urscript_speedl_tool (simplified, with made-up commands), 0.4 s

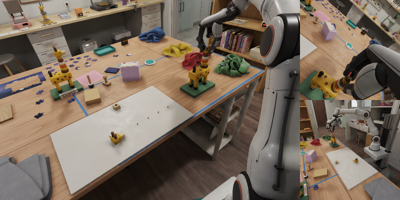R 257 360 831, -3 100 3, -66 -4 75, 18, tips 21 45 177, 35 86 179, 9 84 178, -14 61 79, -31 59 72. Base. Camera 586, -4 63 78, 100 7 0

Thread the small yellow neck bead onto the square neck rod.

speedl(in_tool([0.000, 0.000, 0.000, 0.00, 0.00, 0.00]), a=5)
rq_move(177)
set_thumb([0.000, -0.035, -0.002])
set_index([0.001, 0.033, -0.002])
set_middle([0.000, 0.035, 0.000])
set_ring([0.001, -0.005, 0.012])
set_little([-0.001, -0.005, 0.010])
set_base([0.000, 0.000, 0.000])
